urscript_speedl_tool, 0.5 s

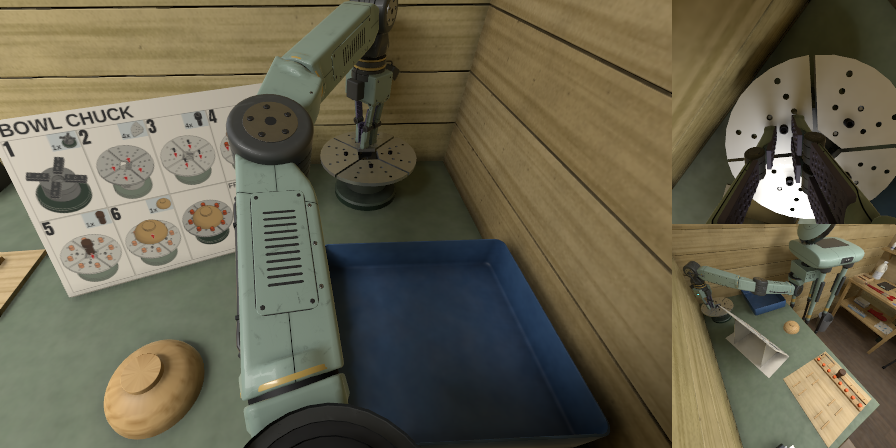R 66 357 645, 0 100 0, 66 0 -75, 16. Base. Head -2 45. Camera 1330, 0 71 71, 100 0 0

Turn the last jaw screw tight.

speedl(in_tool([0.002, -0.008, -0.001, 0.00, 0.00, 1.30]), a=5)
rq_move(255)
set_base([0.000, 0.000, 0.000])
set_head([0.00, 0.00])
